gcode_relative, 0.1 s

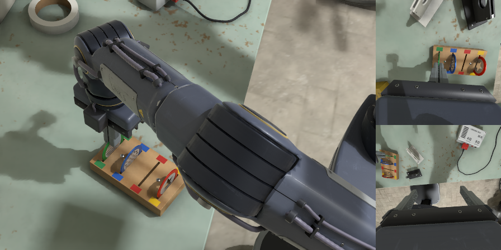R 442 -255 284, 0 0 -100, 0 -100 0, 110. L 559 14 70, 0 0 -100, -94 34 0, 1. Camera 349 499 884, 9 -56 -83, -96 -26 7

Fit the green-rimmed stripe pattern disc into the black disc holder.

T2 G91 G1 X0.2 Y0.2 Z6.6 A0.0 B0.0 C0.0 S0.4
